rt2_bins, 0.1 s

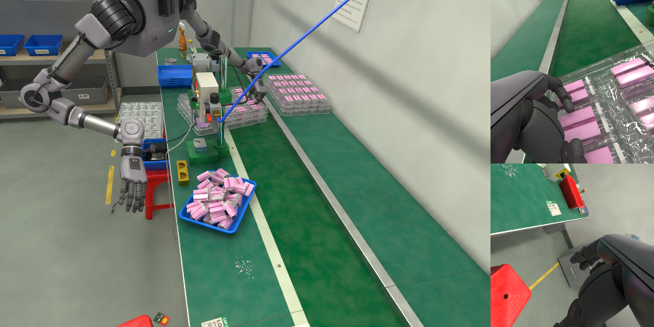R 190 -479 172, -19 -40 -90, 77 -62 12, 96, tips 15 -12 123, 26 105 124, 5 106 125, -16 106 122, -40 102 103. L 337 537 75, -18 -18 -97, -79 61 3, 22, tips 15 -21 108, 23 -72 109, 5 -45 65, -12 -42 58, -28 -39 52. Base. Camera 694 -1087 912, -17 77 -61, 96 28 8

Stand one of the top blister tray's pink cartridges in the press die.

0 128 128 128 128 128 128 0 128 128 128 128 128 128 128 128 128 128 128 128 128 128 128 128 128 131 128 128 128 238 128 128 128 128 129 128 128 128 128 128 128 129 128 128 128 128 128 128
